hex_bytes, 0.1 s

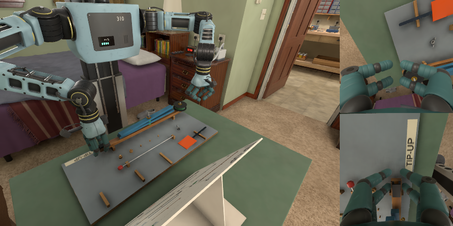R -248 450 451, 1 100 1, -68 0 73, 16, tips 19 -17 130, 19 15 130, -19 19 131, -19 -19 131. L 147 377 701, 0 100 0, -90 1 -43, 11, tips 19 14 109, 19 -14 109, -19 -14 109, -19 14 109. Base. Camera 1274, 2 54 84, 100 -3 0

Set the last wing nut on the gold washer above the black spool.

800800800800800800D3C800800800800800800800800800800800800800800800800800800E4C800800800800800800800800800800800800800800800
